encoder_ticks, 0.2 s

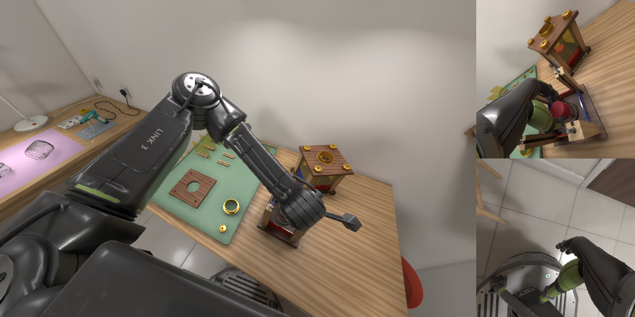R joints -35 13 -4 41 -92 9 -135, -63 -312 445, 37 52 -77, -38 -67 -64, 96, tips 15 -12 123, 21 106 124, 4 106 125, -13 107 122, -28 104 102. L joints 100 1 -112 118 57 -85 124, 355 -59 942, -3 1 -100, -100 0 3, 31, tips 16 -22 124, 24 -67 126, 6 -69 125, -10 -42 56, -22 -42 51. Torso joints 457. Base. Head 19 48. Camera 95 24 1425, 63 22 -74, 32 -95 0
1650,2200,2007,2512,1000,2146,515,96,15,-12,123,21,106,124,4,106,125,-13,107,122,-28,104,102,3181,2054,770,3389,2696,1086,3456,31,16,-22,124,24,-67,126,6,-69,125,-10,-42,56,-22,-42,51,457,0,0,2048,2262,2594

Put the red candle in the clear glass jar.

1649,2201,2005,2514,998,2146,518,96,15,-12,123,21,106,124,4,106,125,-13,107,122,-28,104,102,3170,2049,753,3384,2680,1094,3467,17,17,-37,121,23,-59,124,6,-61,123,-11,-42,56,-22,-42,51,457,0,0,2048,2262,2594
